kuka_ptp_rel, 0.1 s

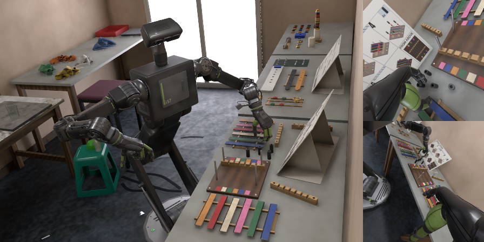R joints -29 79 44 110 116 -85 -52, 330 -385 240, -1 1 -100, 35 93 1, 96, tips 15 -12 123, 24 105 124, 6 106 125, -10 41 66, -21 39 60. L joints 19 52 -24 126 43 -91 44, 396 259 92, -20 -3 -98, -98 -2 20, 40, tips 15 -19 124, 24 -74 125, 7 -74 125, -10 -41 66, -21 -39 60. Torso joints 419. Base. Camera 1526 -943 1051, -74 50 -45, 60 79 -13

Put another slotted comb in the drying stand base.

L: PTP_REL {A1 -1.23, A2 0.85, A3 1.44, A4 0.01, A5 -0.23, A6 -0.92, A7 2.95}
